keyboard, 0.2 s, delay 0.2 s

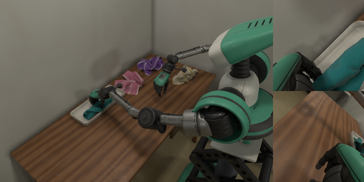R 129 847 1032, 0 100 0, -70 1 -72, 13, tips 15 27 124, 15 66 125, 7 44 74, -10 40 66, -21 39 60. L -272 891 1014, -17 98 10, 67 19 -72, 28, tips 17 -18 126, 20 -61 127, 5 -59 127, -12 -56 122, -27 -51 109. Base. Camera 1708, -2 62 78, 100 4 0

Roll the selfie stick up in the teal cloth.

L> f3 x15
